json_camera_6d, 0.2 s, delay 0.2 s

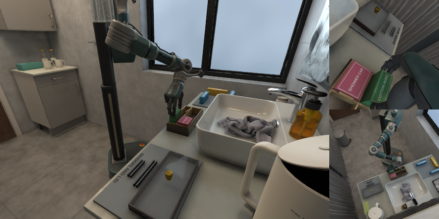R 58 5 773, 2 91 41, -48 37 -80, 67, tips 15 6 124, 24 88 126, 7 88 125, -9 38 59, -21 39 53. Base. Camera 426, 0 -91 -42
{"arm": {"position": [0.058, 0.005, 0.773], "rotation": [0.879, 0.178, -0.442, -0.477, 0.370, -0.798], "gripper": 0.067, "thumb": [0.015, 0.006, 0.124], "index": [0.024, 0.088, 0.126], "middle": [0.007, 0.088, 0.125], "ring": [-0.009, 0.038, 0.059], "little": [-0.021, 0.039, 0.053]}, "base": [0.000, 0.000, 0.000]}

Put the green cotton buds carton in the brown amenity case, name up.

{"arm": {"position": [0.058, 0.029, 0.783], "rotation": [0.879, 0.178, -0.442, -0.476, 0.370, -0.798], "gripper": 0.052, "thumb": [0.015, 0.017, 0.124], "index": [0.024, 0.084, 0.126], "middle": [0.006, 0.083, 0.125], "ring": [-0.010, 0.038, 0.059], "little": [-0.021, 0.039, 0.053]}, "base": [0.000, 0.000, 0.000]}
